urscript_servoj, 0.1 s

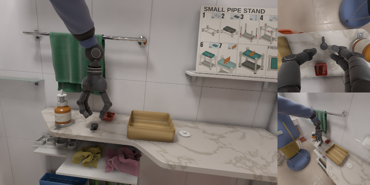R joints 125 1 -114 106 -59 28 38, 626 184 78, 0 0 -100, -92 39 0, 44, tips 0 -34 177, 15 32 178, -15 32 178. Torso joints 447. Camera 702 -460 345, 17 95 -25, 98 -16 7
servoj([2.1872, 0.0213, -1.9847, 1.8436, -1.0231, 0.4872, 0.6567])
rq_move(182)
set_thumb([0.000, -0.034, 0.177])
set_index([0.015, 0.032, 0.178])
set_middle([-0.015, 0.032, 0.178])
set_torso([0.447])

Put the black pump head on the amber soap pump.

servoj([2.1859, 0.0207, -1.9906, 1.8455, -1.0173, 0.4816, 0.6608])
set_index([0.015, 0.033, 0.178])
